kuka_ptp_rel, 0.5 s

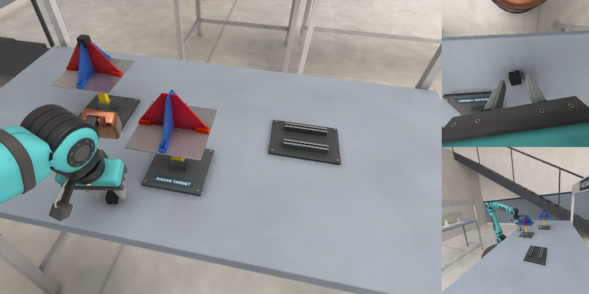R joints 42 -24 128 7 63 -31, 373 -243 33, 24 -6 -97, 23 97 0, 42. Base. Camera -31 -393 557, 67 -16 -72, -22 -98 1

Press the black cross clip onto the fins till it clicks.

PTP_REL {A1 -0.09, A2 0.21, A3 0.41, A4 -0.11, A5 -0.54, A6 0.49}
